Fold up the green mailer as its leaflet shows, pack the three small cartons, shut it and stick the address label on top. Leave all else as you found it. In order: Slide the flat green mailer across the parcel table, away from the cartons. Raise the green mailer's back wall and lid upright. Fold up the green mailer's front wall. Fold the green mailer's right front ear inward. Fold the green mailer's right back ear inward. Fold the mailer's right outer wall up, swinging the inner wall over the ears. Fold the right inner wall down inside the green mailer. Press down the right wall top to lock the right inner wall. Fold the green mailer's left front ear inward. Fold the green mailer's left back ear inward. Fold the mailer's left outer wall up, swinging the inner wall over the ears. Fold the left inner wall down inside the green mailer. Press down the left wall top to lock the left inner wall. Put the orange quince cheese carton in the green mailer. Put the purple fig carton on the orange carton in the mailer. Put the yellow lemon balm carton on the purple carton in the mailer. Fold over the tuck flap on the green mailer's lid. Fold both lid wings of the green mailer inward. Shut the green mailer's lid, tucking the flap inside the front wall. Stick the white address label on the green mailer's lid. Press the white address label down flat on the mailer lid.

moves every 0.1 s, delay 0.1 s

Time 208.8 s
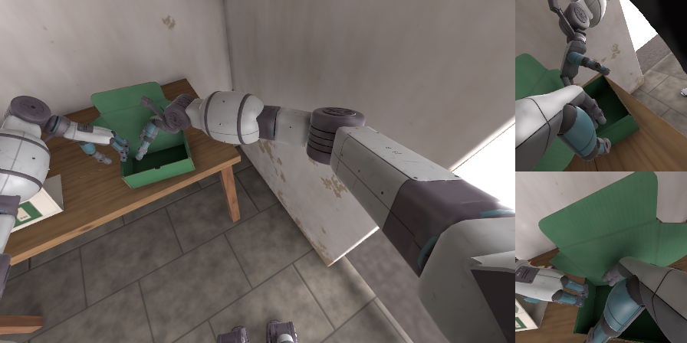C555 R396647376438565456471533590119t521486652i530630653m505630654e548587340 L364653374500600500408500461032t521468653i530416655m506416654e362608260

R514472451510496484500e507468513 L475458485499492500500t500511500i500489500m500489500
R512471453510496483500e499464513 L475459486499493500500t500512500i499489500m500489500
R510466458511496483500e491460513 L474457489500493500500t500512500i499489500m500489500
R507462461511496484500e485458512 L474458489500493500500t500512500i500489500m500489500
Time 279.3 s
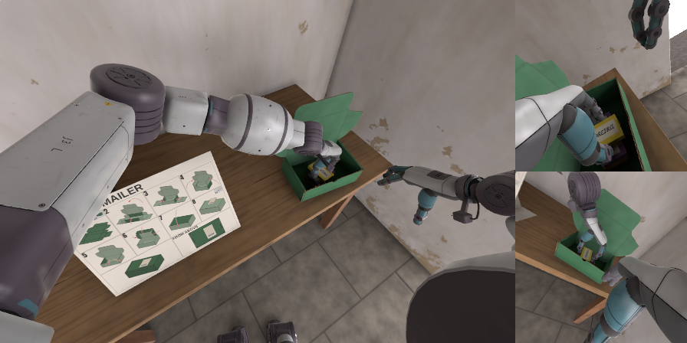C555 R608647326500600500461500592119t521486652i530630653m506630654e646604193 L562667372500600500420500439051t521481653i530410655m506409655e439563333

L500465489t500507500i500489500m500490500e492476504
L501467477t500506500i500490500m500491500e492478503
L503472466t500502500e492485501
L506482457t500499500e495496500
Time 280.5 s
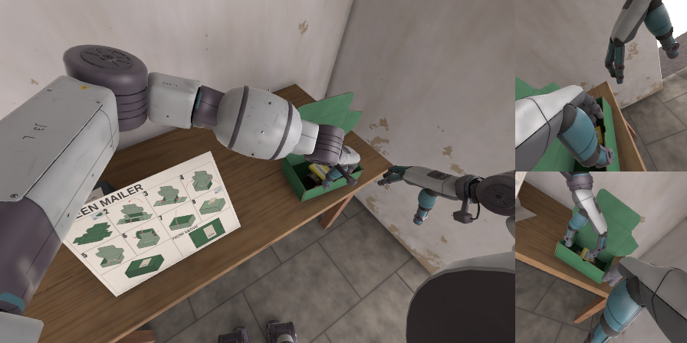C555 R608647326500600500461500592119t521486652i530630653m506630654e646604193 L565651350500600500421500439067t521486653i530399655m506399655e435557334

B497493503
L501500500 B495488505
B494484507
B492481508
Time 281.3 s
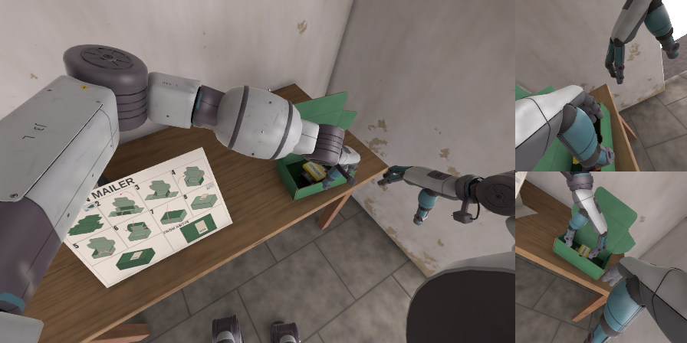C555 R608647326500600500461500592119t521486652i530630653m506630654e649604194 L565650350500600500420500439067t521486653i530399655m506399655e437557334

B486466514
B486464515
B485462516
B484460517
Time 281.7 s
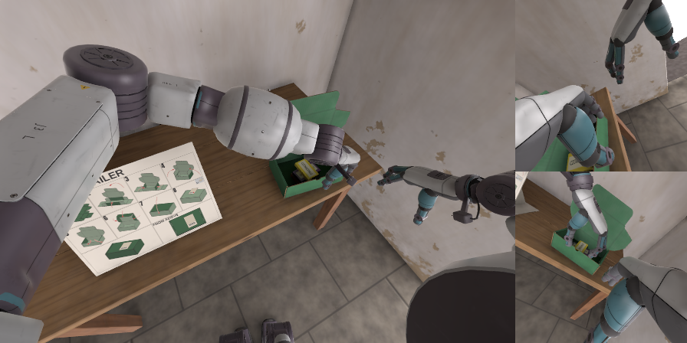C555 R608647326500600500461500592119t521486652i530630653m506630654e649604194 L565650350500600500420500439067t521486653i530399655m506399655e437557334

B484459517
B484459517
B484459517
B484458517
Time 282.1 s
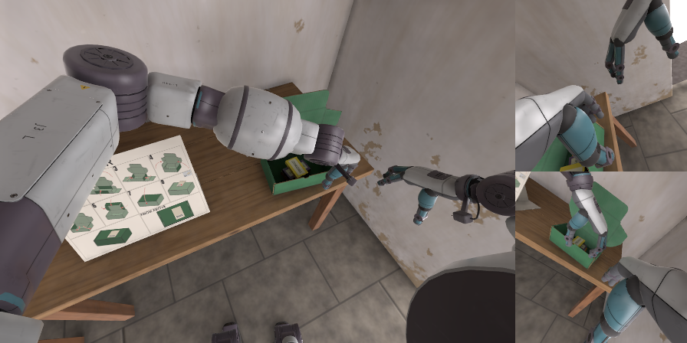C555 R608647326500600500461500592119t521486652i530630653m506630654e646604194 L565651350500600500420500439067t521486653i530399655m506399655e435557334

B484458517
B484460517
B484461516
B485463515
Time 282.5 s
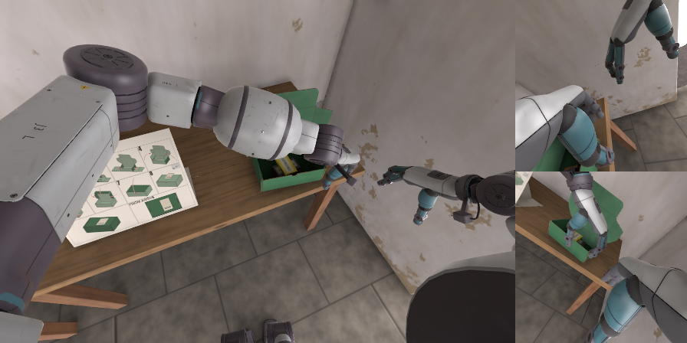C555 R608647326500600500461500592119t521486652i530630653m506630654e648604194 L565651350500600500420500439067t521486653i530399655m506399655e437557333

B486465515
B487467514
B488469513
B489472511
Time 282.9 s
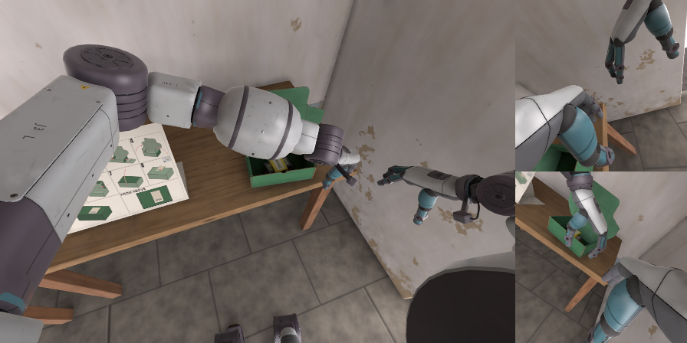C555 R608647326500600500461500592119t521486652i530630653m506630654e648604194 L565651350500600500420500439067t521486653i530399655m506399655e437557334

B491476510
B492480509
B493483507
B494487505
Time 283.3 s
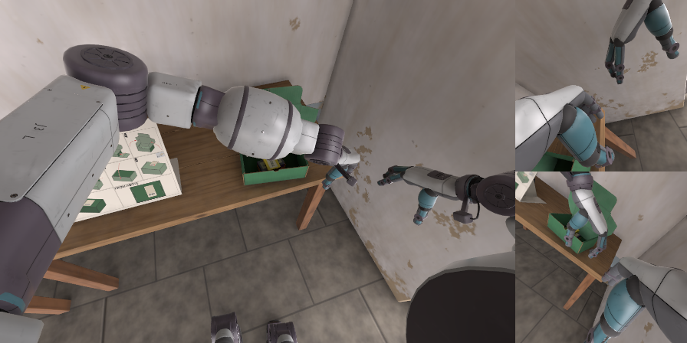C555 R608647326500600500461500592119t521486652i530630653m506630654e647604194 L565651350500600500420500439067t521486653i530399655m506399655e436557334

B496490504
B498494503
hold
hold
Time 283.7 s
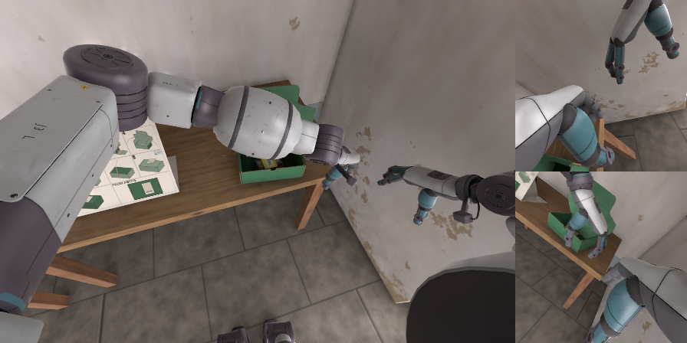C555 R608647326500600500461500592119t521486652i530630653m506630654e646604194 L565651350500600500420500439067t521486653i530399655m506399655e435557334

hold
hold
hold
hold
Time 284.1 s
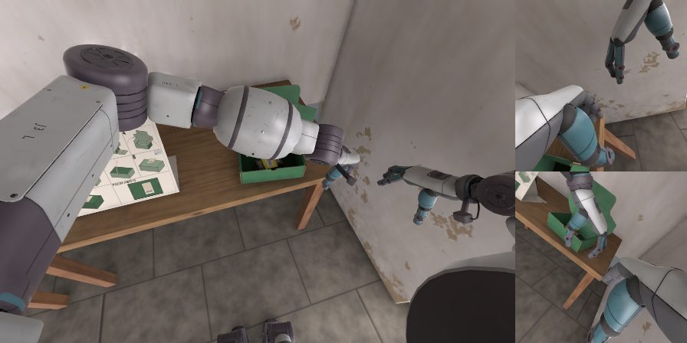C555 R608647326500600500461500592119t521486652i530630653m506630654e647604193 L565651350500600500420500439067t521486653i530399655m506399655e436557334

hold
hold
hold
Le498506499
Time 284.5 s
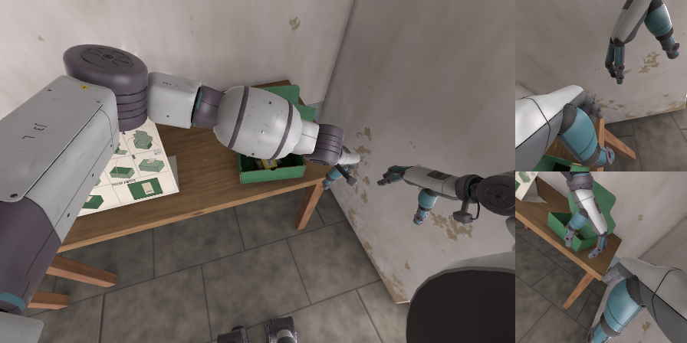C555 R608647326500600500461500592119t521486652i530630653m506630654e646604193 L565651350500600500420500439067t521486653i530399655m506399655e435557334

Le493520496
Le490534492
L500500500e489540489
Le491540488
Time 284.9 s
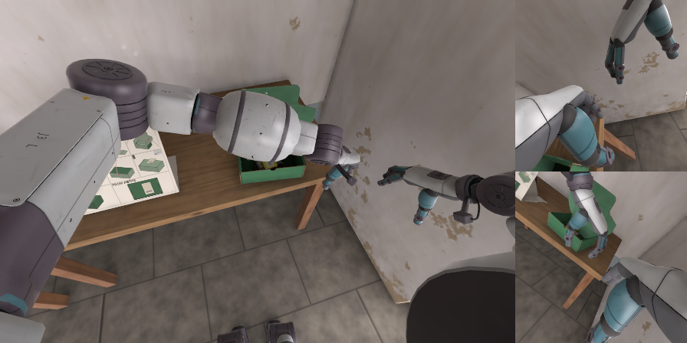C555 R608647326500600500461500592119t521486652i530630653m506630654e646604193 L565651349500600500421500439067t521486653i530399655m506399655e432568331

Le493540487
Le494540485
Le496540484
L501500499e498539483
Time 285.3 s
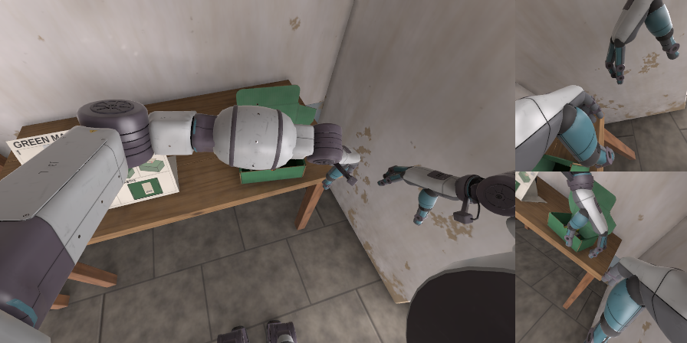C555 R608647326500600500461500592119t521486652i530630653m506630654e646604193 L565650350500600500421500439067t521486653i530399655m506399655e430584326

Le500540482
Le502538480
Le503537479
Le505536478
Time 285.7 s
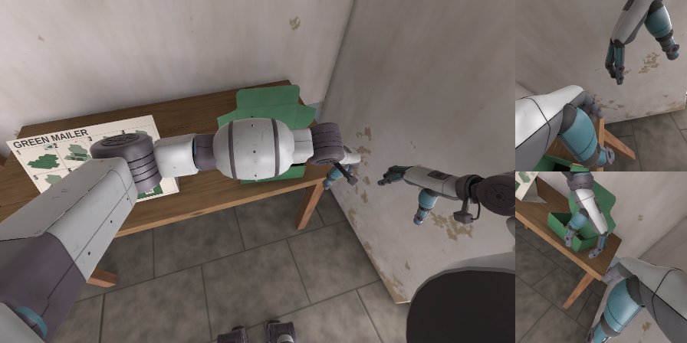C555 R608647326500600500461500592119t521486652i530630653m506630654e646604193 L565650349500600500421500439067t521486653i530399655m506399655e430600318

Le507536478
L501500500e509535477
Le511534476
Le513533475
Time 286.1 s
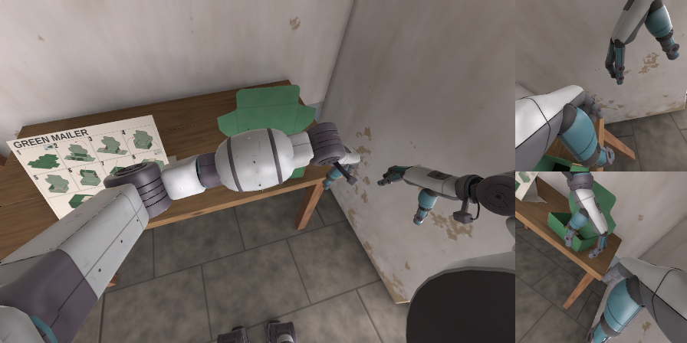C555 R608647326500600500461500592119t521486652i530630653m506630654e646604193 L565651349500600500421500439067t521486653i530399655m506399655e434614309

L500500500e514532474
Le515529474
Le511519482
hold
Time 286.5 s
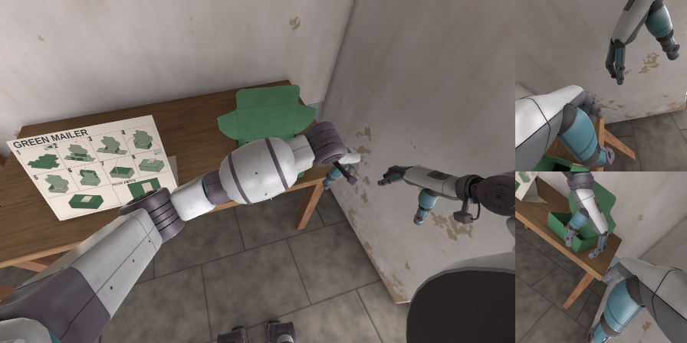C555 R608647326500600500461500592119t521486652i530630653m506630654e646604193 L565650349500600500421500439067t521486653i530399655m506399655e439625299

hold
hold
hold
R499500502500500501500t500499500 L497499500500499500500t500499500
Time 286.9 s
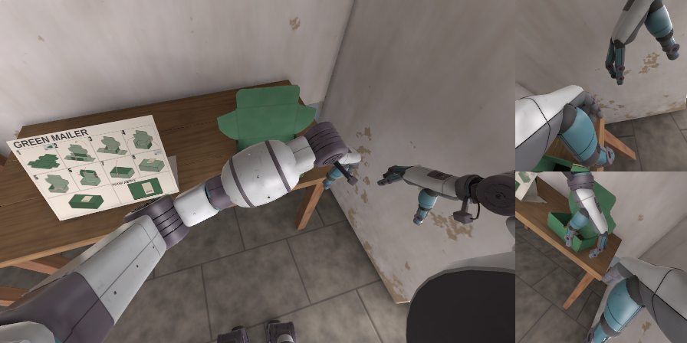C555 R608647326500600500461500592119t521486652i530630653m506630654e646604193 L565650350500600500421500439067t521486653i530399655m506399655e440625299

R493497514499502504500t500502501i500497501m500497500 L481491501501495499500t500496500i500504500m500504500
R486494527498504508500t500506501i500494501m500493500 L463482502502490499500t500492500i500507500m500507500
R481492535498504510500t500510501i500491501m500491500 L452477503502487499500t500490500i500510500m500510500
R481493536498504511500t500510501i500490500m500489500 L450476503502486499500t500489500i500511500m500511500
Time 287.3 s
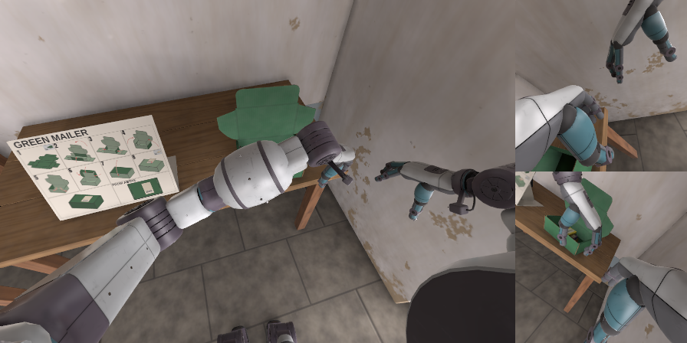C555 R604645333493600498465499594115t521490653i530625655m506626654e648606204 L555646350501600502427502432057t521481654i530404655m506403655e430627296

R482493536499505511500t500510500i500490500m500489500 L451476502502486499500t500491500i500506500m500505500
R483493535499505511500t500510500i500490500m500489500 L452476502503486499500t500497500i500505500m500505500
R482493535499505510500t500511500i500489500m500489500 L452476502503486500500t500497500m500503500
R482493535498505510500t500511500i500489500m500489500 L451477502502487500500t500498499i500504499e469495492
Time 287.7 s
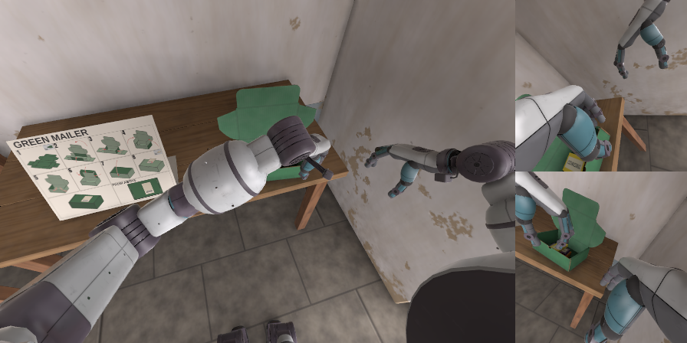C555 R596643347478597497471497596089t521503653i530612655m506612654e649610219 L536636351502600506441507419040t522472654i530412655m506412655e417627291

R481493535498505511500t500511500i500489500m500489500 L451476503502487500500t500499500i500501500e469494492
R482493535499505511500t500511500i500489500m500489500 L450476503502486499500t500499500e471494491
R482494535499505511500t500510500i500489500m500489500 L452476503502486499500
R482494534499505511500t500510500i500489500m500488500e486516532 L452476504502486500500
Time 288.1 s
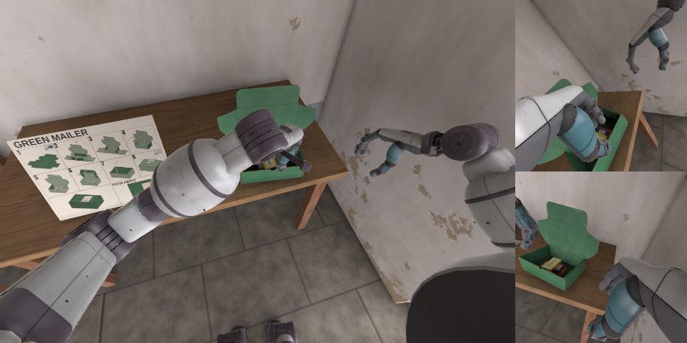C555 R588640361463593496478496597062t521516653i530598655m506599654e647614234 L516626352503599510458510410036t522471653i530414655m506414655e405626287

R482493534499505510500t500509500i500490500m500489500e484516532 L453475508502485500500
R482494535499505510500t500509500i500495500m500496500 L455474513502485500500
R481494535499505511500t500498500i500499500 L462473523503485499500
R482495535498505511500t501507499i500493499m500497500 L470474532503485500500
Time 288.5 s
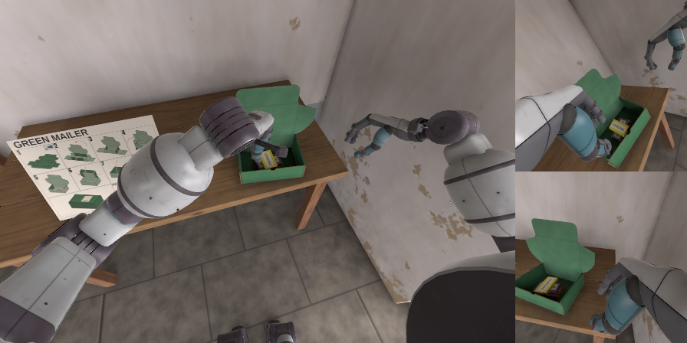C555 R580637376450586497485495599041t521527653i530588655m506588654e640620247 L497616356501599514477514404036t522470653i530414655m506414655e397622286

R482495535498505510500t500499500i500498500m500499500 L482476541502486500500
R483494535499505510500t500504500m500498500 L493478547502487500500e516484528
R482495534499505511500t500508499i500496499m500497499 L503482550502489500500e521484530
R482495534499505511500t501519496i500488497m500494498 L509484551503491500500e526484530
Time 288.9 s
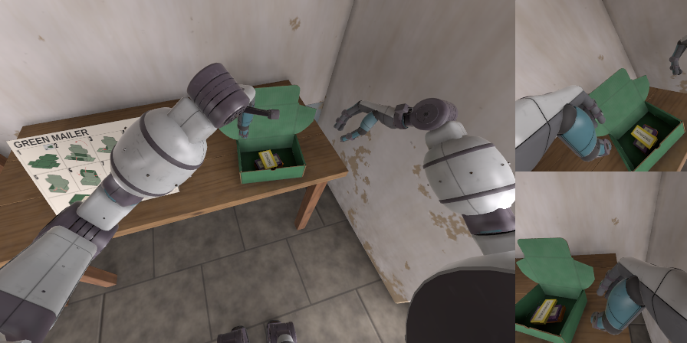C555 R572634390437578498492497600038t522528653i530585655m506587654e632625259 L490606373500599517496517401036t522470653i530414655m506414655e403617295

R482494534499505511500t500501500i500501500m500500501 L512485551502492500500e528485529
R482494534498505510500m500502501 L514486551502492499500e529483528
R481494535498505510500t499490502 L515486551503492499500e527480528
R482494533499505510500 L514488548503493500500e516470529
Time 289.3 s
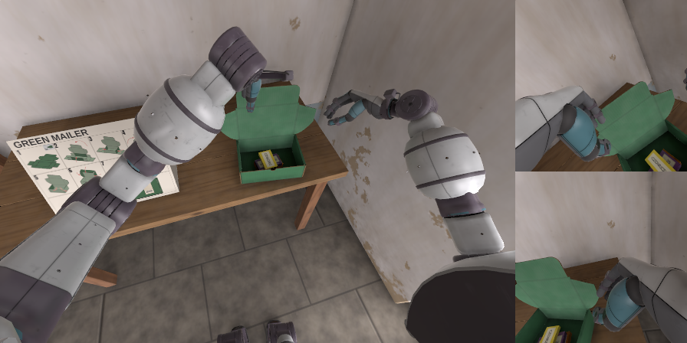C555 R564631404426567500499499600032t522533653i530584654m506585654e622628272 L495600393499598518508518402036t522470653i530414655m506414655e415609307

R489497521 L509493531502496500500e505475520
R496498507500502502500 L503496512e499487508
hold
hold
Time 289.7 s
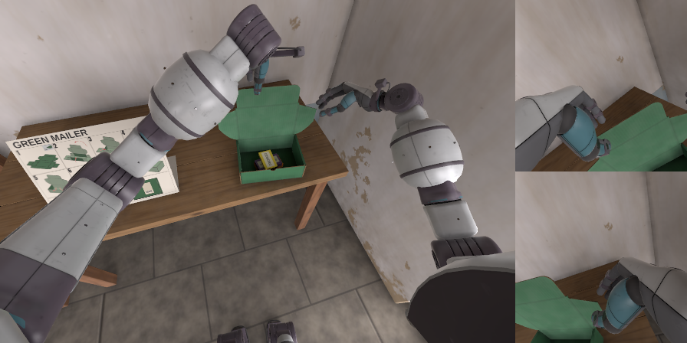C555 R560630411421562502503501600035t521530653i530586654m506586654e618629275 L498598404497598520513520403036t522470653i530414655m506414655e416603312

hold
R500501501
R500502502 L501502502
L501501502
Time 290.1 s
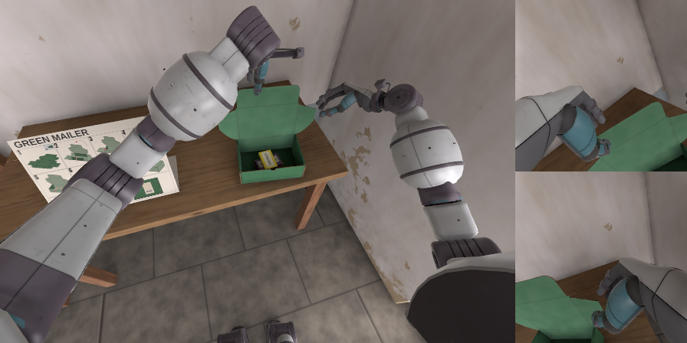C555 R560630411421562502503500600035t521530653i530586654m506586654e618629275 L498598404498598520513521403036t522470653i530414655m506414655e416603312

hold
hold
R500500500
hold
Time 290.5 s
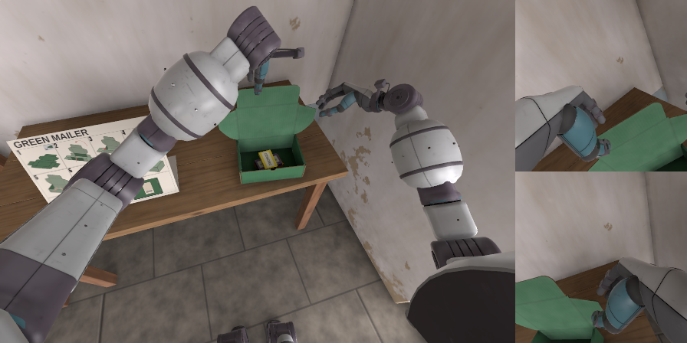C555 R560630412421562502503500600035t521530653i530586654m506586654e618629276 L498598404498598520513521403036t522470653i530414655m506414655e416603313

R496504501500499500500t500503500i500497500m500497500 L500506501t500496500i500504500m500504500
R488509502t500505500i500496500m500495500 L500515503t500495500i500506500m500505500
R482514503500498500500i500496500 L500523505500499500500t500495500i500506500m500505500
R480516502t500504500i500496500m500495500 L499525506t500495500i500506500m500505500
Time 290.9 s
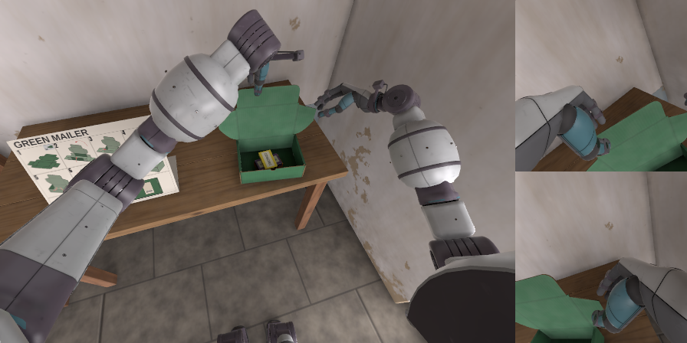C555 R557633412421562501502500600029t521533653i530583654m506583654e616631277 L498602405498598520513520403028t522466653i530418655m506418655e416605311

R482514502t500503500i500496500m500495500 L499522505t500496500i500506500m500505500
R485512500t500503500i500496500m500495500 L500518503t500496500i500506500m500505500
R491506500t500503500i500496500m500495500 L500510502t499495500i500506500m500505500
Rt500503500i500496500m500495500 L500505500t499495500i500506500m500505500
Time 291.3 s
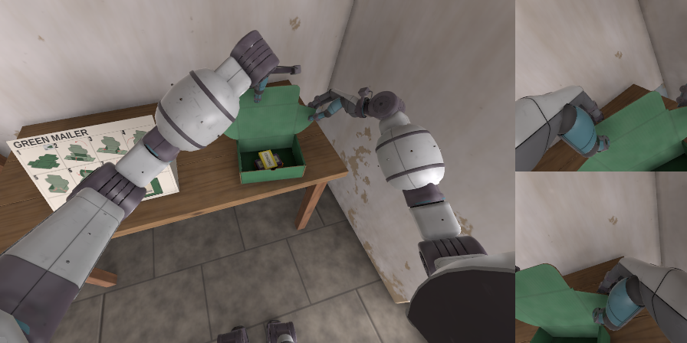C555 R550638412421562501501500600020t522537653i530578654m506577654e612633277 L498610407498598520514520403017t522462653i530425655m506423655e416608309

Rt500503500i500495500m500495500 L500502500t500495500i500506500m500505500
Rt500503500i500495500m500495500 Lt500495500i500507500m500506500
Rt500504500i500495500m500495500 Lt500495500i500507500m500506500
Ri500495500m500501500 Lt500495500m500506500
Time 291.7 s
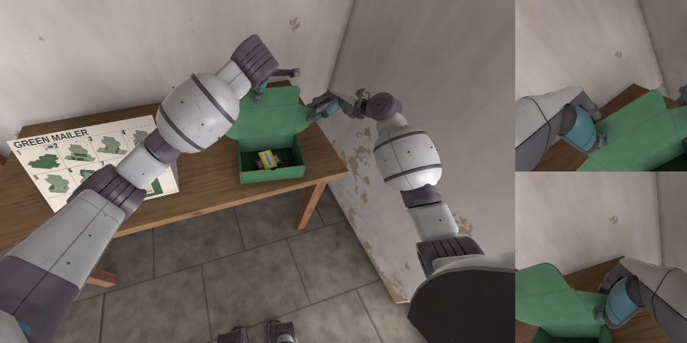C555 R550638413421562501501500600010t522541653i530572655m506571655e612633277 L498611407498598520514521403003t521455654i530433656m506431655e416608308

Rt500504500i500495500m500502500 Lt500499500i500503499m500502500
Rt499504500i500495500 Lt501486495i499511495m500504497
Ri500495500 Lt503472488i499520491m501508495
Rt500504501i500499500 Lt505461481i499526487m501511494
